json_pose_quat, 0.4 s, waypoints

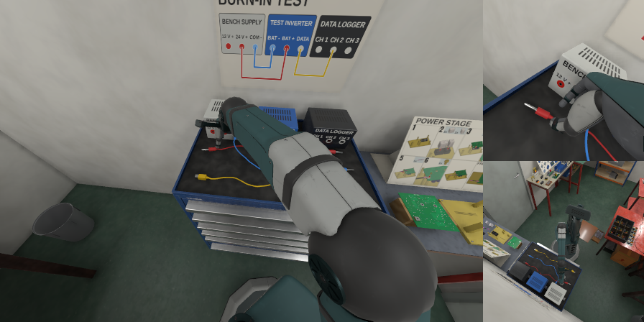R 174 668 1009, -25 13 -96, 54 84 -3, 15, tips 15 26 124, 15 68 126, 6 44 74. Base. Head 55 50. Camera -16 237 1440, 37 53 -77, 82 -57 0
{"arm": {"position": [0.174, 0.668, 1.009], "rotation": [0.137, -0.282, -0.949, -0.026], "gripper": 0.015, "thumb": [0.015, 0.026, 0.124], "index": [0.015, 0.068, 0.126], "middle": [0.006, 0.044, 0.074]}, "base": [0.000, 0.000, 0.000], "head": [0.960, 0.871]}

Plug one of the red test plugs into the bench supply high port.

{"arm": {"position": [0.154, 0.680, 0.975], "rotation": [0.128, -0.254, -0.958, -0.033], "gripper": 0.016, "thumb": [0.015, 0.027, 0.124], "index": [0.015, 0.069, 0.126]}, "head": [0.958, 0.871]}
